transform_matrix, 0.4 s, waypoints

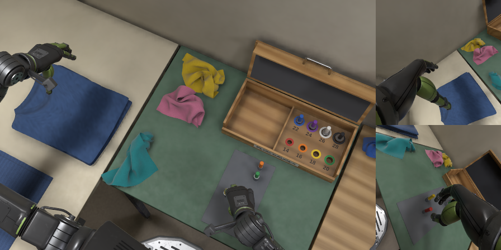R 354 -121 952, 1 0 -100, 82 58 1, 31, tips 15 23 125, 24 70 125, 6 70 125, -10 40 66, -22 39 60. L 421 450 1225, 0 0 -100, -100 -1 0, 96, tips 15 12 123, 21 -106 124, 4 -106 125, -13 -107 122, -28 -104 102. Base. Camera 84 -174 2371, 29 19 -94, 45 -89 -4
right matrix: -0.578 0.816 0.009 0.354 0.816 0.578 -0.003 -0.121 -0.008 0.005 -1.000 0.952; gripper: 0.031; thumb: 0.015 0.023 0.125; index: 0.024 0.070 0.125; middle: 0.006 0.070 0.125; ring: -0.010 0.040 0.066; little: -0.022 0.039 0.060
left matrix: 0.009 -1.000 -0.001 0.421 -1.000 -0.009 -0.003 0.450 0.003 0.001 -1.000 1.225; gripper: 0.096; thumb: 0.015 0.012 0.123; index: 0.021 -0.106 0.124; middle: 0.004 -0.106 0.125; ring: -0.013 -0.107 0.122; little: -0.028 -0.104 0.102
base: 0.000 0.000 0.000

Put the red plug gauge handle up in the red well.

right matrix: -0.585 0.811 0.008 0.354 0.811 0.585 -0.004 -0.122 -0.008 0.004 -1.000 0.911; index: 0.024 0.070 0.126; ring: -0.010 0.040 0.065; little: -0.021 0.039 0.060
left matrix: 0.009 -1.000 -0.002 0.420 -1.000 -0.009 -0.003 0.450 0.003 0.002 -1.000 1.226
